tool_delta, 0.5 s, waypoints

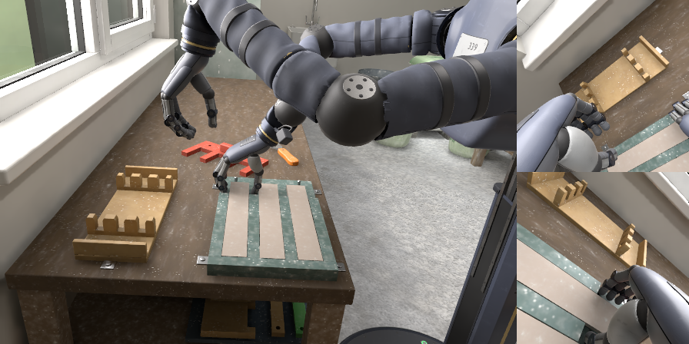R -16 446 859, 0 100 0, -100 0 -1, 55, tips 15 11 124, 21 82 125, 4 82 125, -13 82 122, -28 85 109. L -92 251 735, 42 91 0, 91 -42 1, 27, tips 15 -26 125, 21 -68 125, 4 -68 125, -12 -69 122, -28 -70 109. Base. Camera 1325, 3 42 91, 100 -6 0

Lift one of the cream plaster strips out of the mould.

R500500502500500500495t500504500i500496500m500496500r500496500l500495500 L500500500500500500499t500500500i500500500m500500500r500499500l500499500 B500500500
